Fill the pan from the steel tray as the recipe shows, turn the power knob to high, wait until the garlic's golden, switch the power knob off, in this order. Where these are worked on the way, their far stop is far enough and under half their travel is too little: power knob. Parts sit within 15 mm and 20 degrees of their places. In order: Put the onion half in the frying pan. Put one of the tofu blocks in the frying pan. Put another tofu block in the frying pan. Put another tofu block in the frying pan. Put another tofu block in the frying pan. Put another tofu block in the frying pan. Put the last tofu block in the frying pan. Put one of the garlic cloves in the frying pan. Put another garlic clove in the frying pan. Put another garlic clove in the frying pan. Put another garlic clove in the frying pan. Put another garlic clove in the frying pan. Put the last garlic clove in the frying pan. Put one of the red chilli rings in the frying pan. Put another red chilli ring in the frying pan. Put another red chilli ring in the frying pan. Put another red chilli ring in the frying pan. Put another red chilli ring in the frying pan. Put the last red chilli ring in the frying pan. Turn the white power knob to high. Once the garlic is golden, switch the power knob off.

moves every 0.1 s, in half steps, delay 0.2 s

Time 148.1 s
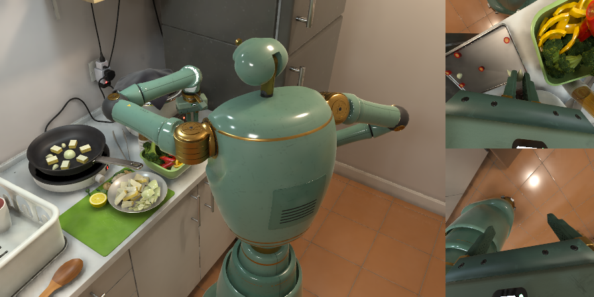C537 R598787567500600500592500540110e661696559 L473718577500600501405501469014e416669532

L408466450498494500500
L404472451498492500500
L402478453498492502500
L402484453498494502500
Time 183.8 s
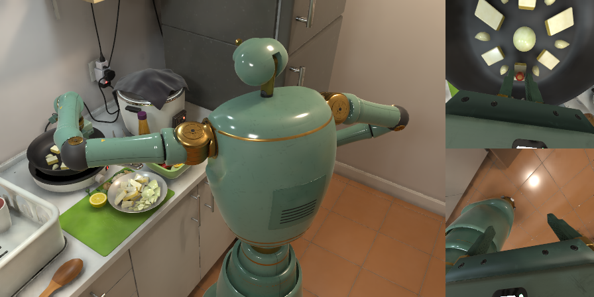C537 R599787567500600500592500540110e661696559 L377726541500600500558500582021e403669473

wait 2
L500476500
L504454501500502500500
L524442504500510500500
L547444509500520500504
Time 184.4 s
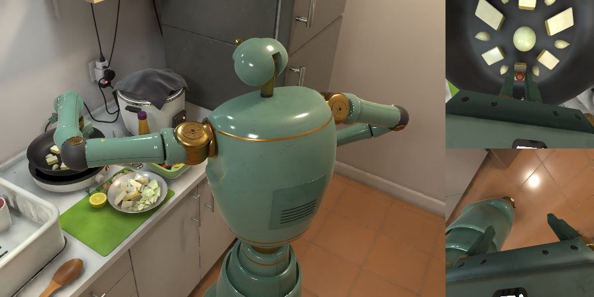C537 R598787567500600500592500540110e661696559 L377725541500600500557500582021e403668473

L572454517500528500500
L591468524500534500500
Re500500500 L601476529500536500500e498482516
L602478532498536498500
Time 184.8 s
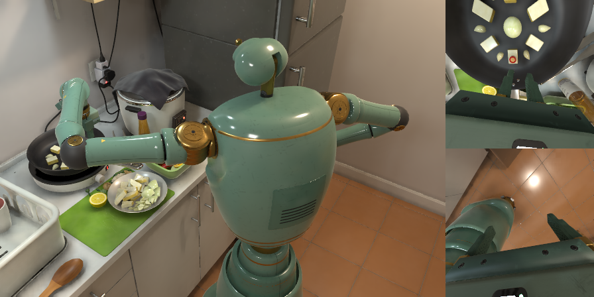C537 R599787567500600500592500540110e661696559 L386713542500600500567500574025e403667472

L602480532498536498500
L604484532498538498500
L604488532500538498500
L604490534500538498500
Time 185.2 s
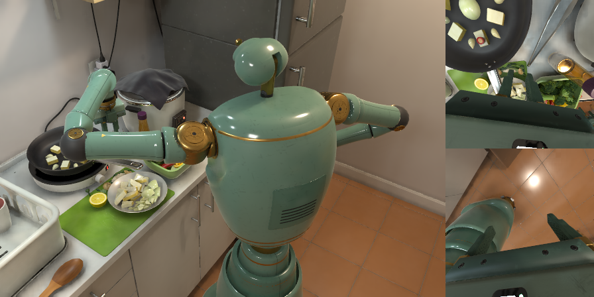C537 R599787567500600500592500540110e661696559 L408708549499600500584501554025e403663477

L604494534500536498500
L606498534500536498500
L604504532500538498500
L604508532500538498500
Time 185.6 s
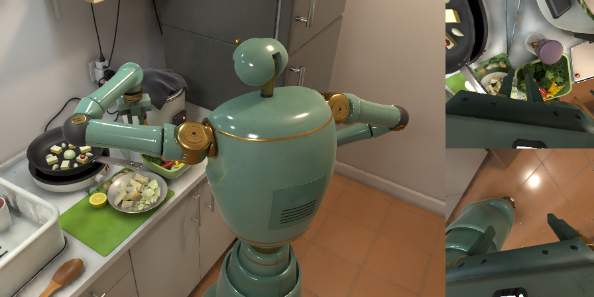C537 R599787567500600500592500540110e661696559 L430706556499600500596501529025e403658489

L604514532500538498500
L604520532500538498500
L601528529500538498500
L599538525500538498500
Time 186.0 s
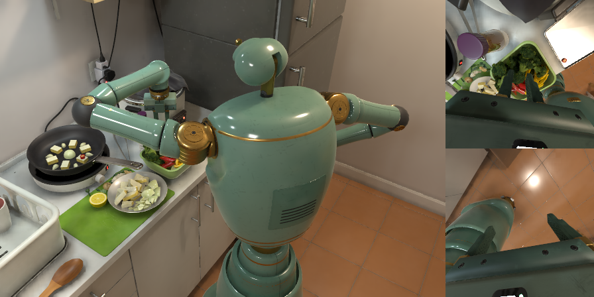C537 R599787567500600500592500540110e661696559 L451708562499600500600501502025e406654506

L598546523500538498500
L592554520500538498500
L582562517500536498500
L573566513500534498500
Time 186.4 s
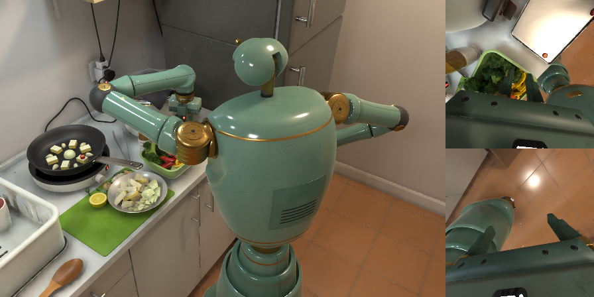C537 R599787567500600500592500540110e661696559 L472715568499600500597501474025e413656526

L558564507500530498500
L542556502502524498500
L526544500502518498500
L514532500500514498500
